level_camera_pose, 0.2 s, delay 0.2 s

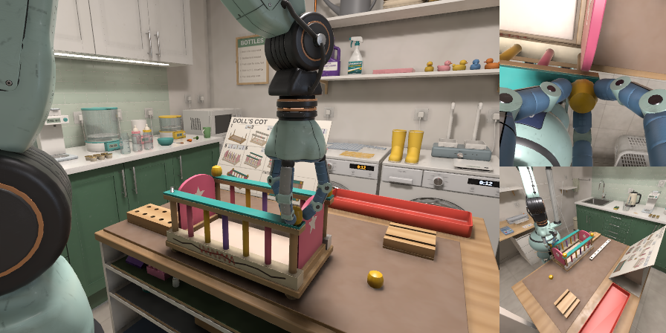R 70 185 435, 1 100 0, 57 0 -82, 22, tips 0 -20 146, 16 10 146, -16 8 146. Base. Camera 354, 0 24 97, 100 1 0
R518546359501600500557500418022t500500500i500500500m500500500 B500500500

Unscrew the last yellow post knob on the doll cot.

R518546359500600501600500495007t500512495i486489491m516492491
